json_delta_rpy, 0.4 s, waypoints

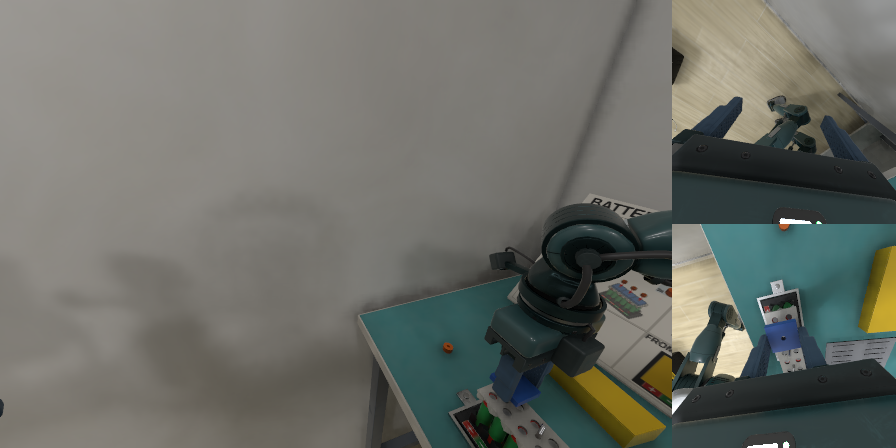R 383 -155 121, 0 0 -100, 53 -85 0, 39. L 141 469 140, 0 0 -100, 87 -50 0, 110. Base. Head 14 25. Camera 119 22 446, 88 22 -42, 24 -97 0

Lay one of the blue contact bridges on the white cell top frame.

{"right": {"position": {"x": 0.2, "y": 0.5, "z": -8.4}, "grip": 0.28}, "base": {"forward": -0.2, "left": -0.1, "turn_left": 0.0}}
